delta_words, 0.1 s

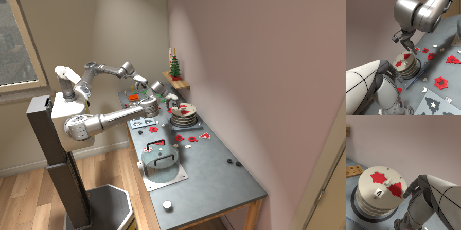R -23 843 1482, 0 100 5, 99 -1 13, 38, tips 13 14 134, 16 88 135, 7 47 80, -11 43 71. L -265 760 1602, 0 100 0, -100 0 9, 43, tips 12 -10 134, 16 -91 135, 7 -47 80, -11 -44 71. Base. Camera 1845, -2 52 85, 100 3 0

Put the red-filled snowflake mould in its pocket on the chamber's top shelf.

R right 2 down 3 away 2 tipaway 0t500500500i500500500m500500500r500500500 L right 2 down 2 away 3 tipaway 0t499501500i500501500m500500500r500500500 B459480500
